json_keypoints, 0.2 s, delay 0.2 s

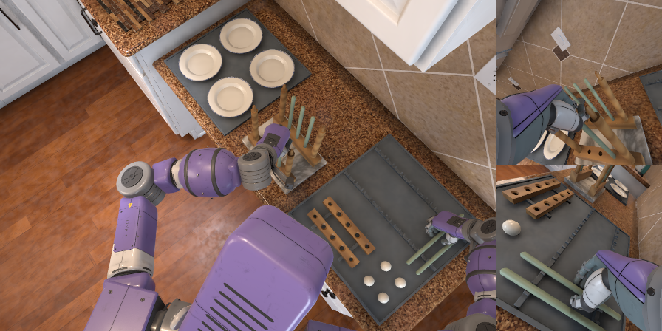R 443 -542 31, -19 -22 -96, 62 73 -29, 22, tips 15 28 125, 23 65 125, 6 66 125, -10 41 66. L 560 -19 233, 21 -4 -98, -96 16 -21, 0, tips 35 -65 102, 21 -43 62, 5 -41 63, -10 -38 59. Base. Camera 192 -50 1118, 31 12 -94, 22 -98 -5
{"right": {"points": [464.9, -516.1, 146.1, 429.5, -558.0, 37.3, 455.8, -526.9, 25.0], "thumb": [14.5, 28.1, 124.6], "index": [23.5, 65.4, 125.3], "middle": [5.8, 65.7, 125.4], "ring": [-9.9, 40.5, 66.0]}, "left": {"points": [534.5, -13.4, 350.0, 550.0, -16.9, 230.7, 569.3, -20.1, 234.9], "thumb": [34.5, -65.2, 101.8], "index": [20.6, -42.6, 62.4], "middle": [5.5, -40.8, 63.2], "ring": [-10.0, -37.9, 58.6]}, "base": [0.0, 0.0, 0.000]}

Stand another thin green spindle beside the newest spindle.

{"right": {"points": [466.2, -515.9, 143.4, 432.1, -556.4, 34.0, 455.8, -528.3, 22.9], "thumb": [14.5, 32.1, 124.6], "index": [23.5, 62.4, 125.3], "middle": [5.8, 62.7, 125.4], "ring": [-9.9, 40.4, 65.2]}, "left": {"points": [536.0, -13.9, 329.8, 548.7, -16.1, 210.1, 568.1, -19.3, 213.9], "thumb": [34.2, -65.8, 101.3], "index": [20.6, -41.6, 64.4], "middle": [5.2, -39.9, 64.1], "ring": [-9.9, -37.4, 59.2]}}
